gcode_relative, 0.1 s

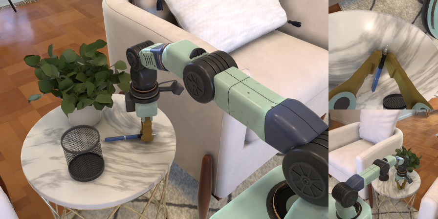R 476 -1 488, 0 0 -100, -87 50 0, 8. Camera -52 358 1104, 60 -47 -65, -62 -78 -1

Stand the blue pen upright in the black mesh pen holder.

G91 G1 X0.0 Y0.0 Z0.0 A0.0 B0.0 C0.0 S5.1
